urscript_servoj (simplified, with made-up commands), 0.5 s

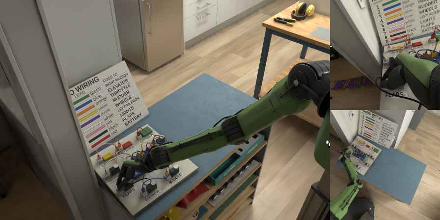R joints 12 29 64 -37 112, 578 -470 944, 71 20 -67, 6 -97 -22, 0, tips 15 35 126, 16 53 126, 7 45 63, -10 43 56. Torso joints 912. Base. Camera 680 271 1941, -29 -70 -66, -91 42 -4
servoj([0.2061, 0.4994, 1.1117, -0.6406, 1.9470])
rq_move(255)
set_thumb([0.015, 0.035, 0.126])
set_index([0.016, 0.053, 0.126])
set_middle([0.007, 0.045, 0.063])
set_ring([-0.010, 0.043, 0.056])
set_torso([0.912])
set_base([0.000, 0.000, 0.0000])

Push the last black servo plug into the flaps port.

servoj([0.2100, 0.4937, 1.0793, -0.5914, 1.9146])
set_thumb([0.020, 0.050, 0.121])
set_index([0.019, 0.040, 0.121])
set_middle([0.007, 0.045, 0.064])
set_base([0.000, 0.000, -0.0001])
